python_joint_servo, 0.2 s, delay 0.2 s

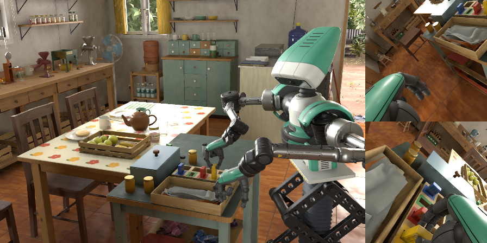R joints 90 36 -95 127 45 -104 110, 418 -75 907, 1 -5 -100, 93 -38 3, 11, tips 15 30 125, 24 57 125, 7 56 125, -10 43 56, -22 42 51. L joints 79 103 -69 110 116 -61 -36, 412 417 1003, 0 -1 -100, -78 63 0, 57, tips 15 -11 124, 24 -83 125, 6 -83 125, -10 -40 66, -22 -39 59. Torso joints 243. Base. Camera 590 1484 1594, -2 -96 -29, -100 3 -2
right.servo_j([1.562, 0.621, -1.649, 2.224, 0.783, -1.819, 1.922])
right.gripper.move(0.011)
right.move_thumb(0.015, 0.030, 0.125)
right.move_index(0.024, 0.057, 0.125)
right.move_middle(0.007, 0.056, 0.125)
right.move_ring(-0.010, 0.043, 0.056)
right.move_little(-0.022, 0.042, 0.051)
left.servo_j([1.385, 1.799, -1.201, 1.924, 2.026, -1.064, -0.622])
left.gripper.move(0.057)
left.move_thumb(0.015, -0.011, 0.124)
left.move_index(0.024, -0.083, 0.125)
left.move_middle(0.006, -0.083, 0.125)
left.move_ring(-0.010, -0.040, 0.066)
left.move_little(-0.022, -0.039, 0.059)
torso.move(0.243)
base.move(0.000, 0.000, 0.000)

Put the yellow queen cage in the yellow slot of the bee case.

right.servo_j([1.526, 0.618, -1.685, 2.208, 0.729, -1.793, 1.936])
right.gripper.move(0.000)
right.move_thumb(0.015, 0.043, 0.121)
right.move_index(0.023, 0.052, 0.123)
right.move_middle(0.006, 0.048, 0.120)
right.move_ring(-0.011, 0.043, 0.056)
left.move_thumb(0.015, -0.012, 0.124)
left.move_little(-0.021, -0.039, 0.058)
base.move(0.000, 0.000, 0.001)
